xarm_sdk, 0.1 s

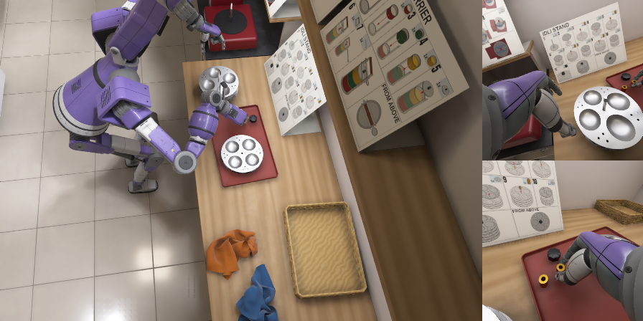R 564 -195 36, 33 29 -90, 67 -74 0, 6, tips 15 31 124, 16 59 125, 6 44 69, -10 41 61. L 484 92 184, 2 -27 -96, -100 -6 -1, 52, tips 15 -1 124, 15 -92 125, 6 -44 74, -10 -40 66. Base. Camera 245 -1101 1551, 16 41 -90, 97 -22 7
right.set_servo_cartesian([563.9, -195.3, 36.5, 179.8, -25.9, 42.2])
right.set_gripper_position(50)
right.move_thumb(15.4, 31.0, 124.4)
right.move_index(15.7, 59.5, 125.3)
right.move_middle(6.4, 43.9, 69.1)
right.move_ring(-10.1, 40.8, 61.4)
left.set_servo_cartesian([483.9, 92.4, 184.0, -179.7, -15.8, -86.8])
left.set_gripper_position(457)
left.move_thumb(15.0, -1.4, 124.4)
left.move_index(15.1, -92.4, 125.5)
left.move_middle(6.2, -43.6, 74.5)
left.move_ring(-10.0, -40.3, 66.3)
base.move(0.0, 0.0, 0.0)

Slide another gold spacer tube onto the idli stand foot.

right.set_servo_cartesian([556.0, -177.9, 63.1, 179.8, -25.8, 47.5])
right.set_gripper_position(0)
right.move_thumb(15.9, 36.2, 123.3)
right.move_index(16.4, 54.6, 123.9)
right.move_middle(6.3, 43.7, 68.7)
right.move_ring(-10.1, 41.2, 61.2)
left.set_servo_cartesian([483.8, 92.5, 184.0, -179.7, -15.9, -86.8])
left.set_gripper_position(454)
left.move_thumb(15.4, -1.6, 124.2)
left.move_index(15.5, -91.7, 125.4)
left.move_middle(6.2, -43.6, 74.6)
left.move_ring(-10.0, -40.3, 66.4)
